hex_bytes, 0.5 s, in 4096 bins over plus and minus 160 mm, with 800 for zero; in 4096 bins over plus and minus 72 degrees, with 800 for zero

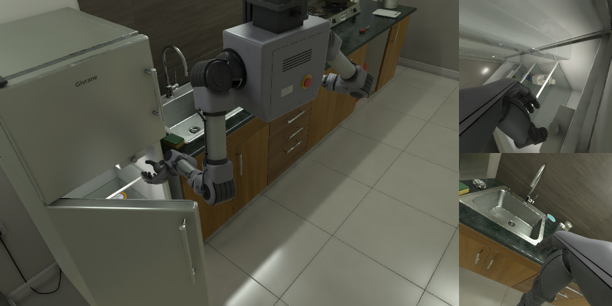R 198 893 1590, 0 100 0, -63 0 78, 96, tips 15 -12 123, 26 105 124, 5 106 125, -16 106 122, -40 102 103. L -398 982 1146, -74 1 67, 35 -85 39, 37, tips 15 -21 124, 23 -73 125, 5 -73 126, -13 -74 122, -34 -74 109. Base. Camera 1943, -2 62 78, 100 4 0

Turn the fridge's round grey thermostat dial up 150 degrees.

8008008008008008000008008008008008008008008008008008008008008008007EC7CDB187E780380C9AA800800800800800800800800800800800800800800800800800800
